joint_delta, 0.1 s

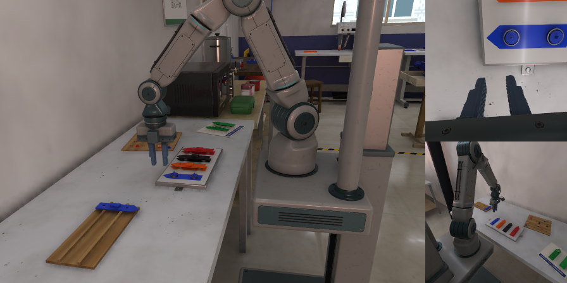R joints -27 21 -17 121 9 40 -88, 468 87 90, 0 0 -100, -100 -4 0, 26. Torso joints 486. Base. Camera 127 945 499, 18 -92 -36, -98 -18 -3

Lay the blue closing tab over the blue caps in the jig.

R510518543464481513348500
